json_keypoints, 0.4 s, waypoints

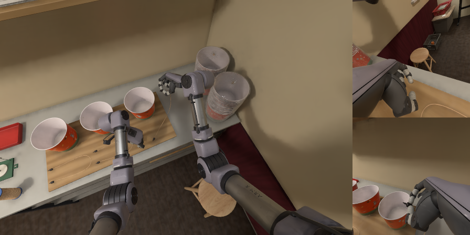R 629 -49 283, -5 60 -80, 97 21 9, 0, tips 16 36 109, 22 55 110, 5 45 62, -12 43 56, -28 40 51. L 468 154 63, -3 13 -99, 46 88 10, 9, tips 15 -29 109, 22 -64 110, 5 -43 75, -11 -40 66, -27 -38 60. Base. Camera 218 -15 859, 41 -10 -91, -24 -97 0
{"right": {"points": [635.8, -120.9, 378.7, 619.5, -51.4, 281.7, 639.0, -47.2, 283.5], "thumb": [16.4, 36.1, 108.7], "index": [21.5, 54.7, 110.2], "middle": [5.0, 45.4, 62.3], "ring": [-11.8, 43.0, 56.1], "little": [-27.8, 40.3, 51.1]}, "left": {"points": [471.7, 138.2, 181.8, 474.9, 166.8, 64.4, 461.3, 141.0, 61.4], "thumb": [15.3, -29.3, 108.7], "index": [22.4, -63.7, 110.0], "middle": [5.0, -43.4, 74.5], "ring": [-11.3, -40.1, 65.9], "little": [-27.0, -37.6, 59.6]}, "base": [0.0, 0.0, 0.000]}

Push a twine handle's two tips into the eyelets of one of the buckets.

{"right": {"points": [680.6, -112.8, 329.9, 665.3, -43.4, 232.7, 685.0, -39.3, 234.6], "thumb": [20.7, 59.5, 94.8], "index": [20.5, 32.0, 88.6], "ring": [-11.6, 42.6, 56.0], "little": [-27.6, 40.4, 51.1]}, "left": {"points": [502.0, 55.1, 173.2, 503.4, 83.2, 55.6, 490.8, 56.3, 52.8], "thumb": [15.2, -29.2, 108.7], "index": [22.3, -63.9, 110.1], "middle": [5.0, -43.4, 75.1], "ring": [-11.3, -40.1, 65.4], "little": [-27.0, -37.6, 60.3]}}
